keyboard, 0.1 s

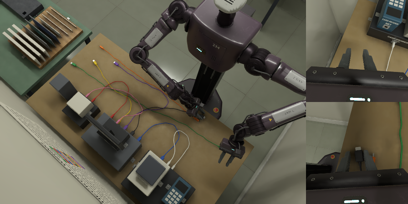R 283 1457 467, 58 77 -27, -42 0 -91, 32. L 337 1254 156, -28 76 -58, -91 -1 42, 29. Base. Camera 1475, -1 93 36, 100 1 0

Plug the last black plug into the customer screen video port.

-
